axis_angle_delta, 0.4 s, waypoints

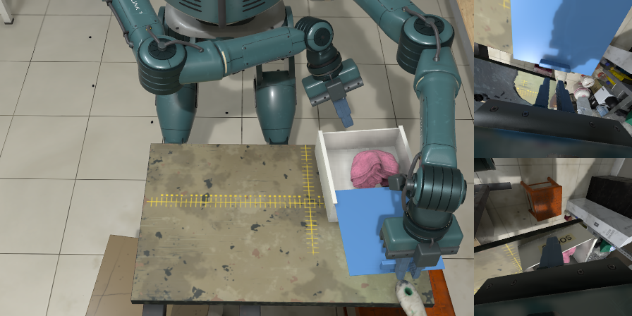R 293 261 60, 32 40 -86, -21 91 35, 0. L 660 312 109, 13 1 -99, -7 100 0, 14. Base. Camera 1075 28 994, -59 0 -81, 0 100 0

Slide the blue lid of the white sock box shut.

right position: 0.3 0.1 -0.1; rotation: 0.70 0.28 0.66 0.1
left position: -0.2 -0.2 -1.0
base: 0.0 0.0 0.0
